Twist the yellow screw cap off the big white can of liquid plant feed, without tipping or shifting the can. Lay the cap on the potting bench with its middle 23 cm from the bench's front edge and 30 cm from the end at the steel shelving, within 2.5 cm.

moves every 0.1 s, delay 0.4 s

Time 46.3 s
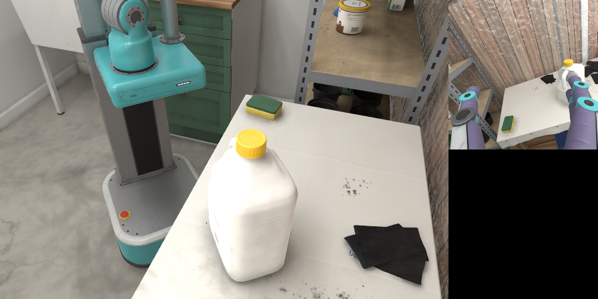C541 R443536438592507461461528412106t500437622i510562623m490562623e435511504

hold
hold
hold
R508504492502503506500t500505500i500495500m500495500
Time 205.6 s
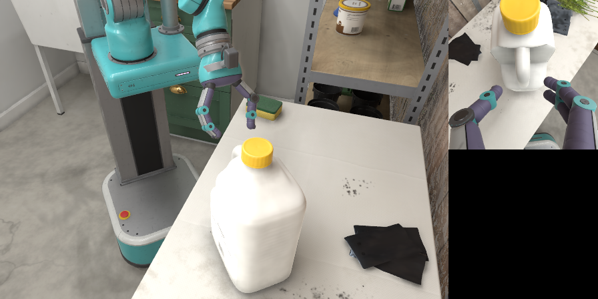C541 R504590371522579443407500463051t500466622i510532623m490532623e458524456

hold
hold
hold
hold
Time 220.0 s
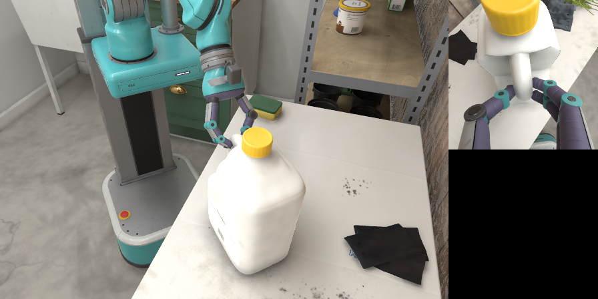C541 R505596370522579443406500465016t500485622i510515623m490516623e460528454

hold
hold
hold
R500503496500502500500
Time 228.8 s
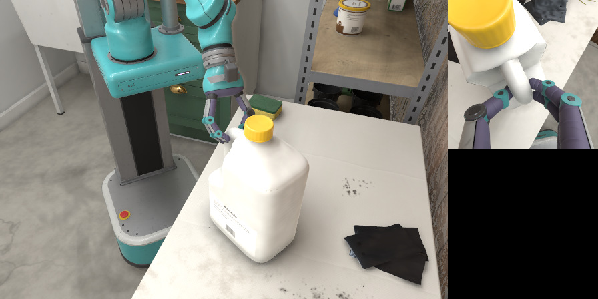C541 R503598375516579441404499473017t500484622i510512621m490517622e460525457

hold
hold
R501501498i500498500
Rt500509497
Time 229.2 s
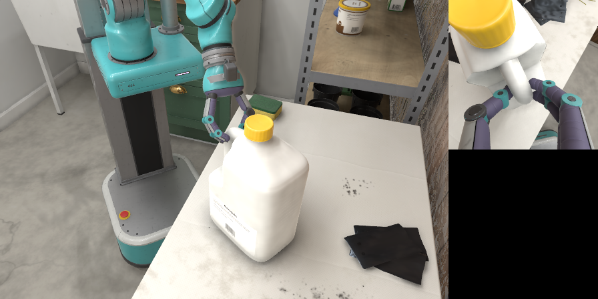C541 R503598376516579441404499473017t500483623i510513621m490517622e460525458

hold
Rt500507498m500493499
Rt500502500i500500499m500498500
R501501498t500499500i500501500m500501500
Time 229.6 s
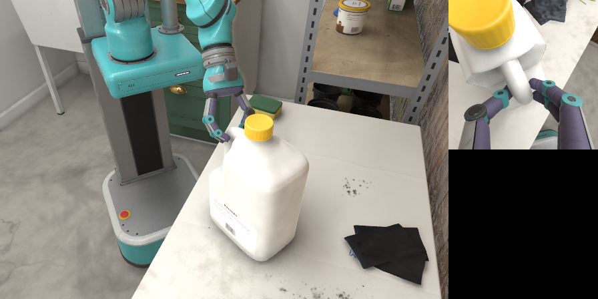C541 R503598376516579441404499473018t500483623i510513621m490517622e460525458

Rt500497500i500503500m500502500
Rt500496500i500505501m500503500
Rt500494500i500506501m500504500
Rt500487499i500514501m500512500
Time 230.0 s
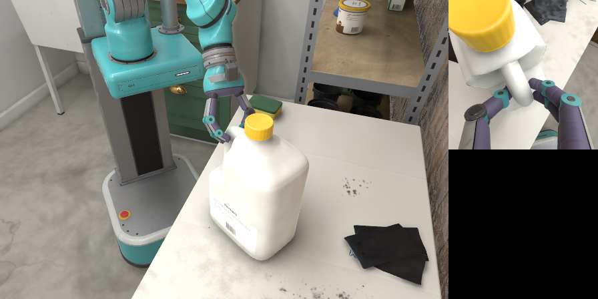C541 R504598376516579441404500473018t500483623i510513621m490518623e460525458

Rt500482499i500521501m500519500
Ri500517501m500514500
hold
Ri500505500
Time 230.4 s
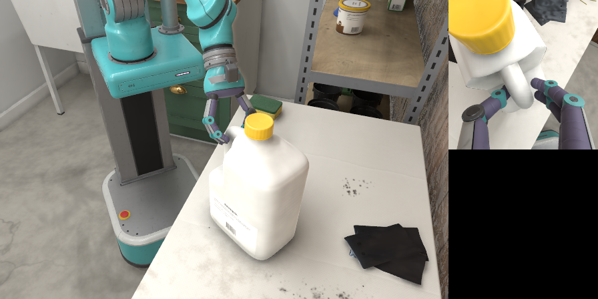C541 R504599375517579441404500473025t500479623i510517622m490521623e460525457

hold
R500499500
R500496500
R499490501
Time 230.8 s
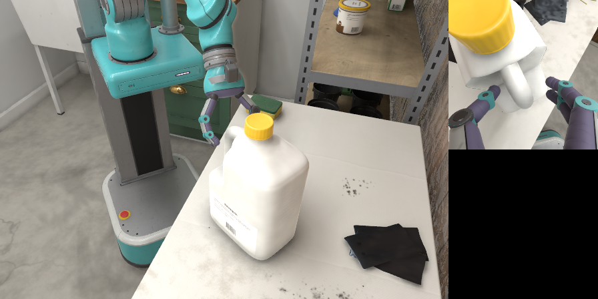C541 R504599375516579441404500473060t500462622i510536623m490537623e460525457

R499479502500501500500
R499469503500503500500
R501465502500504500500
R504466500500504500500
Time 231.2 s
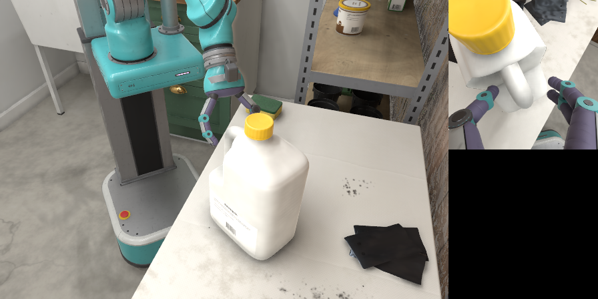C541 R504598376516579441404500473061t500462622i510537623m490537623e460525458

R511469494500505500500
R517474490500506500500
R519483488500505500500
R517490489500504500500
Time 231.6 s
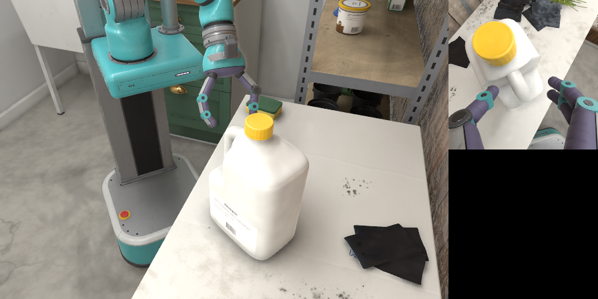C541 R504587376515579440403500476061t500462622i510537623m490537623e459521461

R513494491500503500500
R508496495
R504498498
hold
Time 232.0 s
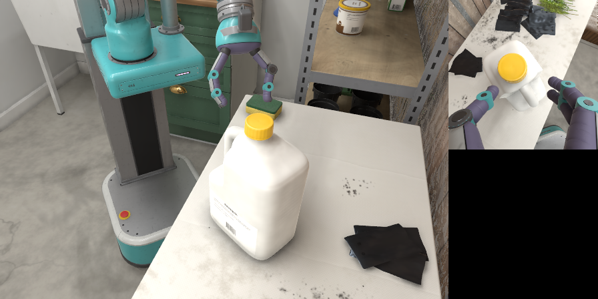C541 R510576373510579439401500484061t500462622i510537623m490537623e464527458

hold
hold
hold
hold
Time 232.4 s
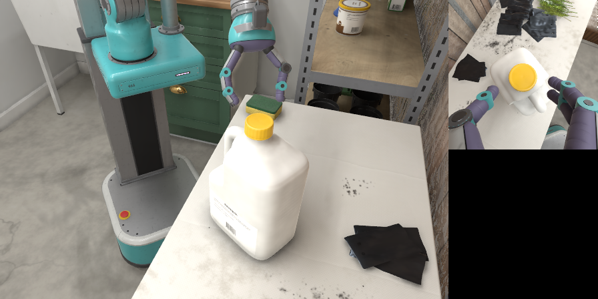C541 R513574371508579439401500486061t500462622i510537623m490537623e466530456

hold
hold
hold
hold
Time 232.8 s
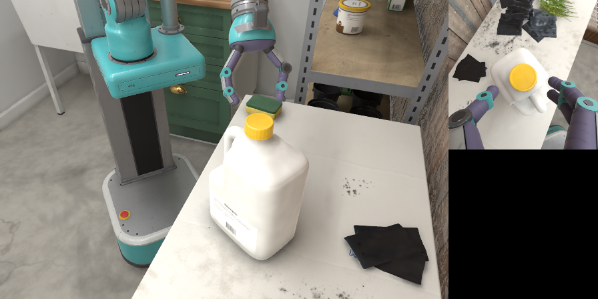C541 R513574371509579439401500486061t500462622i510537623m490537623e466530456

hold
hold
hold
hold
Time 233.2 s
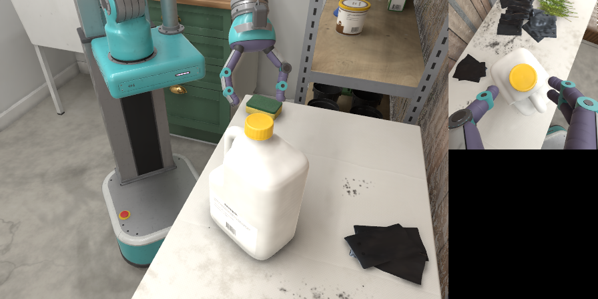C541 R513574371509579439401500486061t500462622i510537623m490537623e466530456

hold
hold
hold
hold
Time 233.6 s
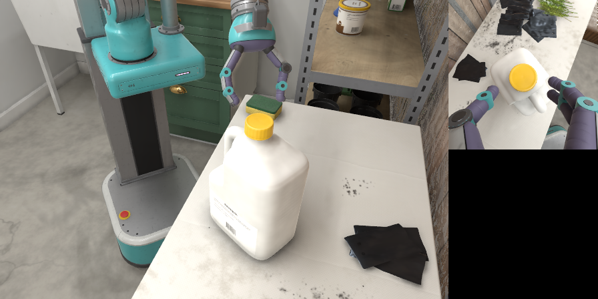C541 R513574371509579439401500486061t500462622i510537623m490537623e466530456

hold
hold
hold
hold
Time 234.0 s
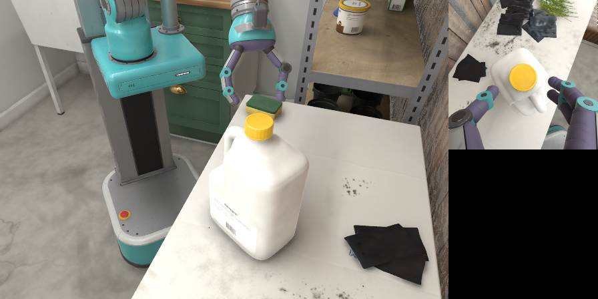C541 R513574371509579439401500486061t500462622i510537623m490537623e466530456

hold
hold
hold
hold
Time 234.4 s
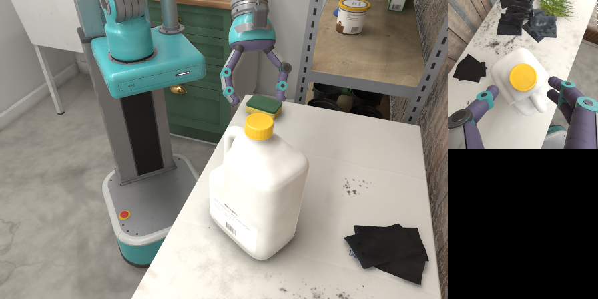C541 R513574371509579439401500486061t500462622i510537623m490537623e466530456

hold
hold
hold
hold
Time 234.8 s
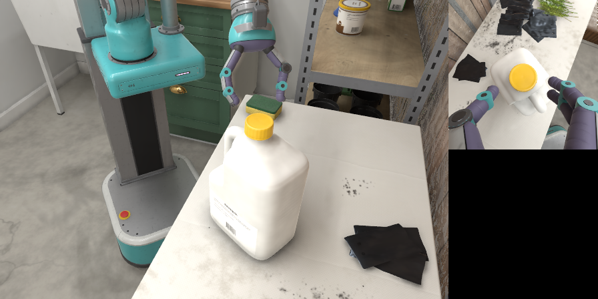C541 R513574371509579439401500486061t500462622i510537623m490537623e466530456

hold
hold
hold
hold
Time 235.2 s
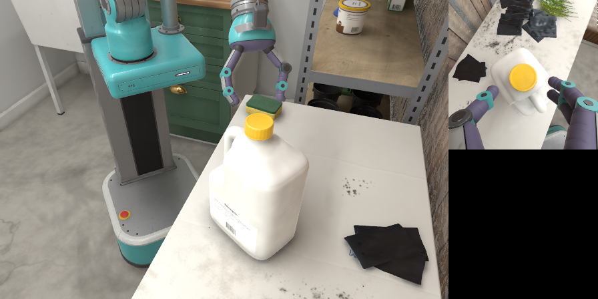C541 R513574371509579439401500486061t500462622i510537623m490537623e466530456

hold
hold
hold
hold
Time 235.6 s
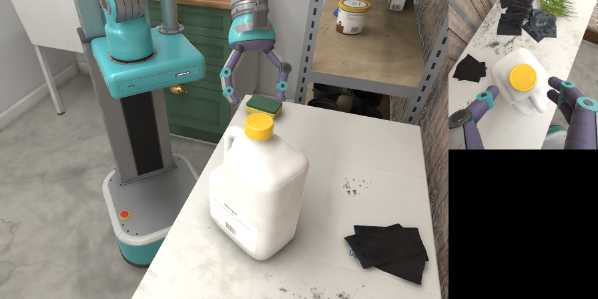C541 R513574371509579439401500486061t500462622i510537623m490537623e466530456

hold
hold
hold
hold
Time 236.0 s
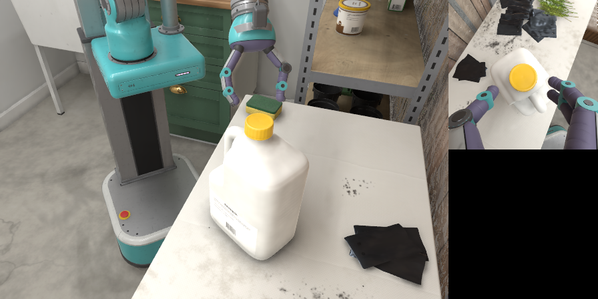C541 R513574371509579439401500486061t500462622i510537623m490537623e466530456

hold
hold
hold
hold
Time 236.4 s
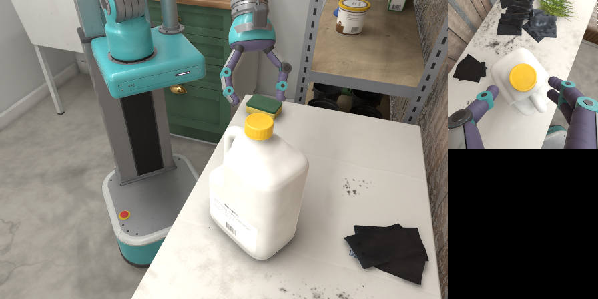C541 R513574371509579439401500486061t500462622i510537623m490537623e466530456

hold
hold
hold
hold
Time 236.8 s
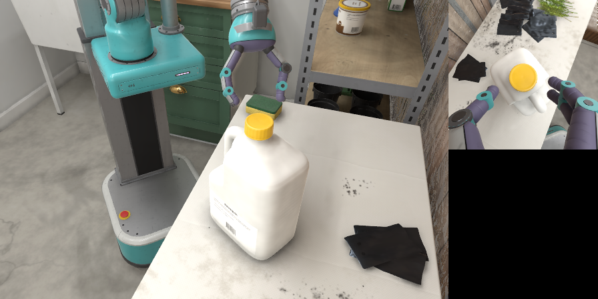C541 R513574371509579439401500486061t500462622i510537623m490537623e466530456

hold
hold
hold
hold
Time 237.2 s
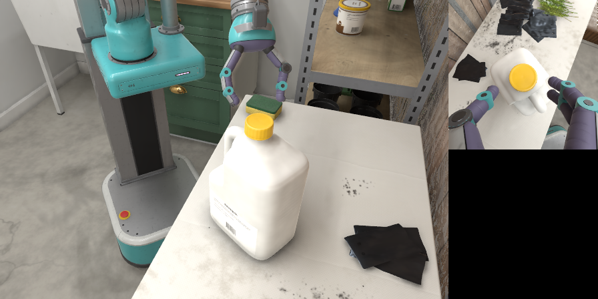C541 R513574371509579439401500486061t500462622i510537623m490537623e466530456

hold
hold
hold
hold
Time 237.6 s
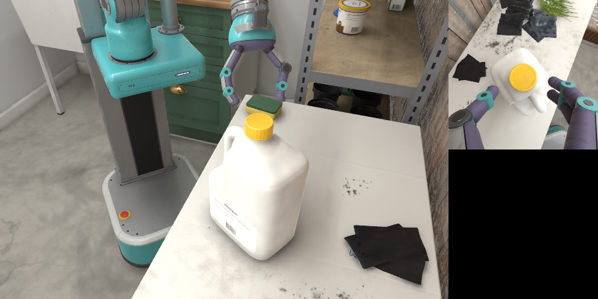C541 R513574371509579439401500486061t500462622i510537623m490537623e466530456

hold
hold
hold
hold
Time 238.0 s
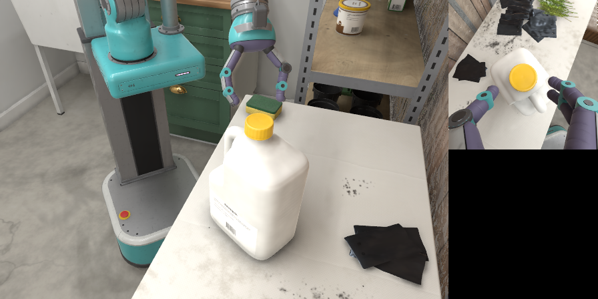C541 R513574371509579439401500486061t500462622i510537623m490537623e466530456

hold
hold
hold
hold
